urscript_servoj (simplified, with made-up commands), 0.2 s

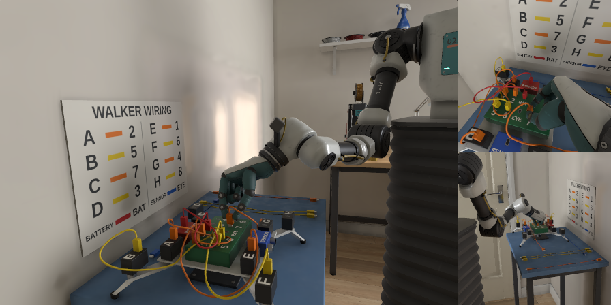R joints 30 -1 68 -30 -55 85, 658 -285 107, 53 19 -83, 40 -91 5, 2, tips 16 35 124, 16 58 126, 7 45 64, -10 42 57, -22 42 52. Torso joints 399. Base. Camera 1025 111 324, -67 -72 -16, -73 69 -4
servoj([0.5189, -0.0107, 1.1914, -0.5261, -0.9541, 1.4885])
rq_move(250)
set_thumb([0.016, 0.035, 0.124])
set_index([0.016, 0.058, 0.126])
set_middle([0.007, 0.045, 0.064])
set_ring([-0.010, 0.042, 0.057])
set_little([-0.022, 0.042, 0.052])
set_torso([0.399])
set_base([0.000, 0.000, 0.0000])

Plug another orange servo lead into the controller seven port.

servoj([0.5089, -0.0084, 1.1983, -0.5240, -0.9524, 1.4901])
rq_move(255)
set_thumb([0.016, 0.042, 0.122])
set_index([0.017, 0.050, 0.123])
set_ring([-0.010, 0.043, 0.057])
set_base([0.000, 0.000, -0.0001])
